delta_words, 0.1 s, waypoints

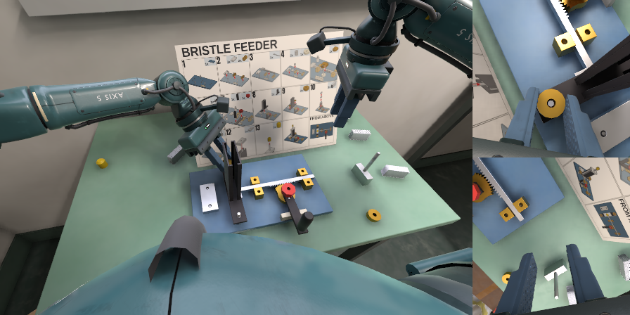R 216 275 348, 0 100 0, 14 0 99, 32. L -25 398 320, 52 82 -24, -43 0 -91, 27. Base. Head -12 50. Camera 1257, 0 77 64, 100 0 0

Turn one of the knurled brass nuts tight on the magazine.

R right 1 down 1 near 1 tipaway 0 L tipaway 1 cw 8 open 8 B500500500 E500498
